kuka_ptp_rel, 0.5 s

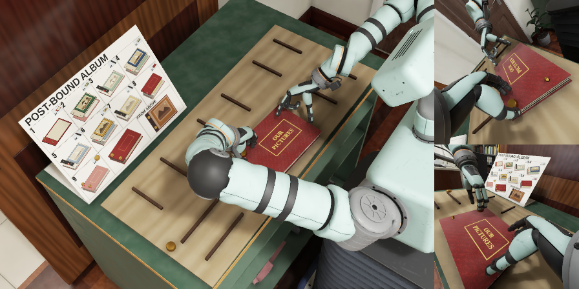R joints 72 74 -78 133 55 -35 97, 412 -81 70, -20 54 -82, 94 34 0, 57, tips 13 -8 104, 12 86 104, 6 36 62. L joints 120 56 -128 108 -22 25 96, 459 93 68, -1 -2 -100, -3 100 -2, 38, tips 13 -14 104, 20 -65 105, 5 -65 105. Torso joints 203. Base. Camera -5 711 1226, 38 -42 -82, -80 -60 -6

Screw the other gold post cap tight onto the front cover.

R: PTP_REL {A1 0.45, A2 0.10, A3 0.09, A4 0.23, A5 0.40, A6 -0.33, A7 0.17}
R: GRIP(56.6)
L: PTP_REL {A1 13.02, A2 -8.73, A3 -12.54, A4 16.29, A5 39.34, A6 -48.20, A7 32.09}
L: GRIP(38.2)
SET_torso({t1 -1.9})
